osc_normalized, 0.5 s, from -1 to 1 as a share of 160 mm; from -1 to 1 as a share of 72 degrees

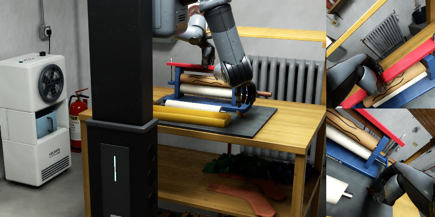R 522 -239 80, 5 1 -100, 98 -21 4, 35, tips 17 21 123, 26 73 125, 6 73 125, -15 73 121. L 637 -44 201, 0 0 -100, -100 3 0, 24, tips 17 -27 123, 25 -67 124, 6 -68 124, -14 -68 121. Base. Camera -1504 -742 673, 88 38 -29, 39 -92 0

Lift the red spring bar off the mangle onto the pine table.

[0.000, 0.000, 0.000, 0.000, 0.000, 0.000, 0.27, 0.000, 0.000, 0.000, 0.000, 0.000, 0.000, 0.000, 0.000, 0.000, 0.000, 0.000, 0.000, 0.001, -0.001, 0.126, 0.000, 0.000, 0.000, 0.80, 0.000, 0.000, 0.000, 0.000, 0.000, 0.000, 0.000, 0.000, 0.000, 0.000, 0.000, 0.000, 0.000, 0.000, 0.000]
